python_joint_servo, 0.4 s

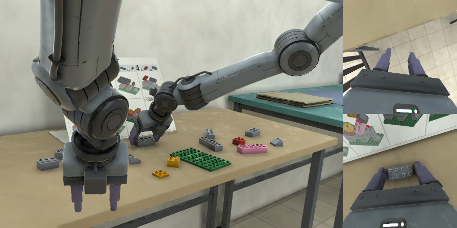R joints 37 -8 -49 36 13 -44 -134, 665 -20 24, 62 -8 -78, -13 -99 0, 80. L joints -54 65 7 120 -25 -21 -129, 271 372 76, 39 -23 -89, -50 -87 1, 48. Torso joints 488. Base. Camera -228 649 367, 73 -64 -23, -65 -76 6
right.servo_j([0.645, -0.145, -0.861, 0.621, 0.234, -0.762, -2.331])
right.gripper.move(0.080)
left.servo_j([-0.943, 1.126, 0.123, 2.100, -0.442, -0.365, -2.259])
left.gripper.move(0.048)
torso.move(0.488)
base.move(0.000, 0.000, 0.000)

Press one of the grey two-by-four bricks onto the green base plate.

right.servo_j([0.646, -0.146, -0.862, 0.616, 0.234, -0.760, -2.329])
right.gripper.move(0.032)
left.servo_j([-0.942, 1.126, 0.122, 2.100, -0.442, -0.365, -2.259])
